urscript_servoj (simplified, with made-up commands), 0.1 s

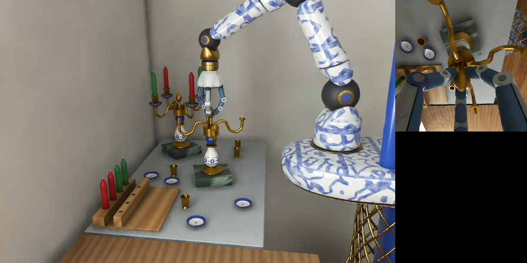R joints -9 18 -22 105 8 58 -166, 482 -67 1064, 0 1 -100, -86 51 0, 20, tips 0 -16 145, 15 8 145, -19 10 146. Torso joints 587. Base. Camera 258 1178 1395, 21 -93 -30, -98 -21 -3
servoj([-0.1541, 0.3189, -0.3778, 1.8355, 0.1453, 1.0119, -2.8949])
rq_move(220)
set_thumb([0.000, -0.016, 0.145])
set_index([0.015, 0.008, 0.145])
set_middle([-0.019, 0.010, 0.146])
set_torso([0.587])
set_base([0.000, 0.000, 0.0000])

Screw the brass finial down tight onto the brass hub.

servoj([-0.2261, 0.3362, -0.4692, 1.8337, 0.1867, 1.0174, -2.4341])
rq_move(247)
set_thumb([0.000, -0.003, 0.138])
set_index([-0.003, -0.002, 0.134])
set_middle([0.001, -0.001, 0.135])
set_base([0.000, 0.000, 0.0002])
